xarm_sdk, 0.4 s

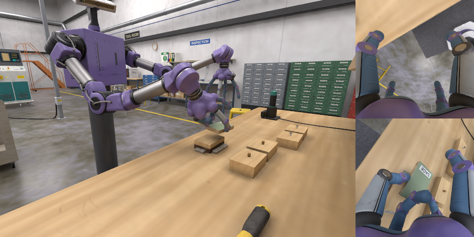R 792 -189 92, 37 53 -76, 82 -57 1, 64, tips 0 -30 177, 110 0 179, 0 54 184, 26 0 114. L 764 306 161, -3 15 -99, -11 -98 -15, 195, tips 0 110 179, 110 0 179, 0 -110 179, -110 0 179. Camera 885 -952 321, -32 91 -26, 94 33 0
right.set_servo_cartesian([792.1, -189.4, 92.4, 179.2, -40.3, 55.9])
right.set_gripper_position(278)
right.move_thumb(0.0, -29.7, 176.5)
right.move_index(109.5, 0.0, 178.9)
right.move_middle(-0.2, 53.8, 183.8)
right.move_ring(25.8, 0.0, 113.5)
left.set_servo_cartesian([763.8, 306.1, 161.3, -171.5, 2.5, -6.0])
left.set_gripper_position(850)
left.move_thumb(0.0, 109.8, 178.8)
left.move_index(109.9, 0.0, 178.8)
left.move_middle(0.0, -109.8, 178.8)
left.move_ring(-109.9, 0.0, 178.8)

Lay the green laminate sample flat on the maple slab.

right.set_servo_cartesian([765.5, -233.8, 95.4, 179.5, -40.1, 66.8])
right.set_gripper_position(214)
right.move_thumb(0.0, -16.0, 170.0)
right.move_index(109.4, 0.0, 179.0)
right.move_middle(0.1, 32.5, 178.5)
right.move_ring(25.7, 0.0, 114.1)
left.set_servo_cartesian([763.7, 306.2, 161.4, -171.5, 2.5, -6.0])
